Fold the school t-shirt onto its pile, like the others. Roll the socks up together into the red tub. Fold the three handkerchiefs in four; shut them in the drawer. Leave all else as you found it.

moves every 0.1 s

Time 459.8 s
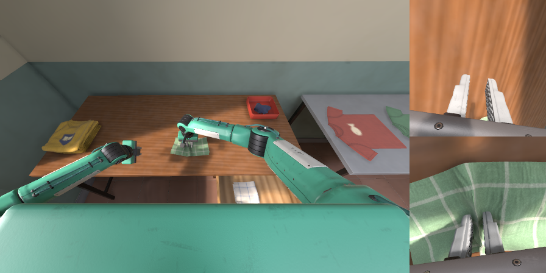C555 R475690365500600500400500502015e553609321 L406672347500585552500448585022e348604248 E500554

hold
R501499499500500500494
hold
hold
hold
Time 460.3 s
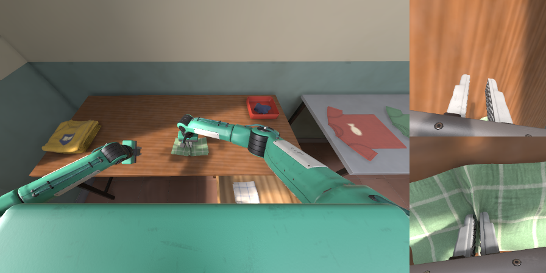C555 R475690365500600500400500502007e553609321 L406672347500585552500448585022e348604248 E500554

R501499499500500501495
hold
R501499499
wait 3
R501497499
R501495499
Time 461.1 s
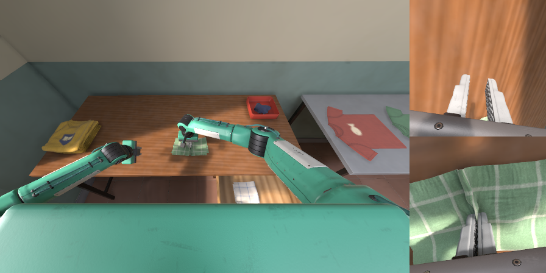C555 R475689365500600500400500502003e553609321 L406672347500585552500448585022e348604248 E500554

R501491499
R501487499
R501483499
R501481499
R501481499
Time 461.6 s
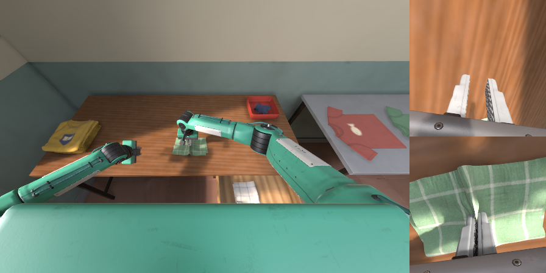C555 R475683365500600500400500502003e555607322 L406672347500585552500448585022e348604248 E500554

R501482499
R501483499
R501485499
R501489499
R501493499
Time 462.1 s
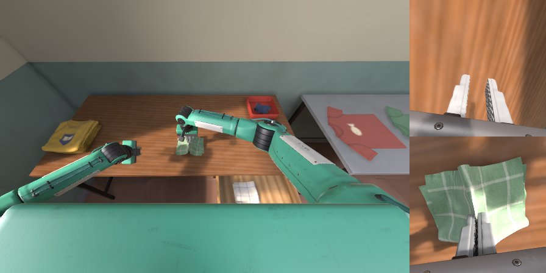C555 R475675365500600500400500502003e557604324 L406672347500585552500448585022e348604248 E500554

hold
R501498499
hold
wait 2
R501495499
R501489499
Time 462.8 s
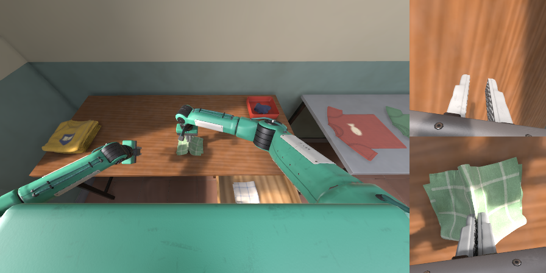C555 R475674365500600500400500502003e557604324 L406672347500585552500448585022e348604248 E500554

R501478499
R502470498
R502465496
R503467495e505485507
R503473495e505486506
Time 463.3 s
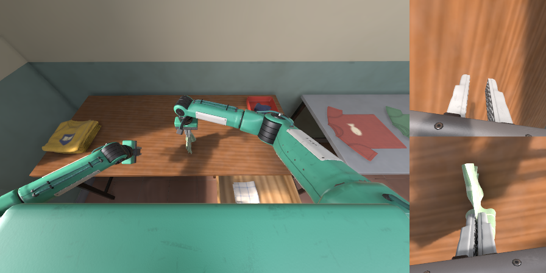C555 R475659364500600500400500502003e561598327 L406672347500585552500448585022e348604248 E500554

R504481493
R507488488500499499500
R511492483
R516495477
R520496471
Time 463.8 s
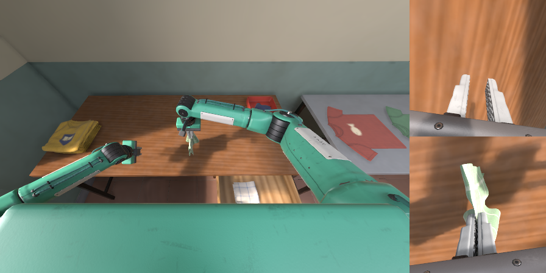C555 R480654356500600500400500501003e568596327 L406672346500585552500448585022e348604248 E500554

R523497468500499500500
R523497466
R523498466
R522499466
R521499468
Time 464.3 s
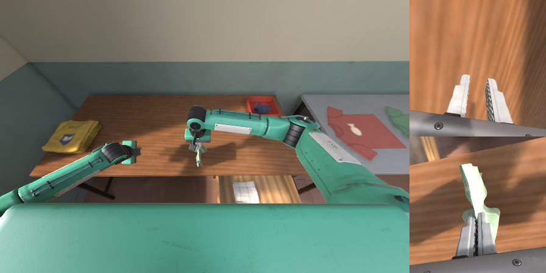C555 R491653339500600500400500500003e582599324 L406672347500585552500448585022e348604248 E500554

R519500470500499500500
R519501472
R519501472
R519501472
R518501471
